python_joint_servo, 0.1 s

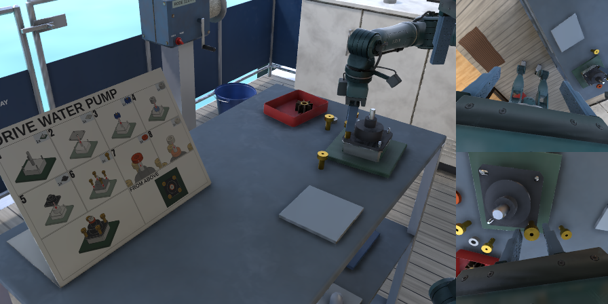R joints 69 63 -68 103 -98 95 -123, 451 -324 961, 1 1 -100, 32 95 1, 38. L joints 120 18 -82 68 -68 115 -123, 472 89 1267, 0 0 -100, 0 -100 0, 110. Torso joints 415. Base. Camera 860 672 1510, -8 -85 -53, -100 9 1
right.servo_j([1.213, 1.091, -1.181, 1.798, -1.715, 1.658, -2.152])
right.gripper.move(0.038)
left.servo_j([2.090, 0.309, -1.439, 1.184, -1.188, 2.007, -2.147])
left.gripper.move(0.110)
torso.move(0.415)
base.move(0.000, 0.000, 0.000)

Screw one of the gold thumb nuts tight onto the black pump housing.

right.servo_j([1.248, 1.094, -1.227, 1.795, -1.702, 1.646, -2.638])
right.gripper.move(0.016)
left.servo_j([2.090, 0.309, -1.439, 1.185, -1.188, 2.006, -2.146])
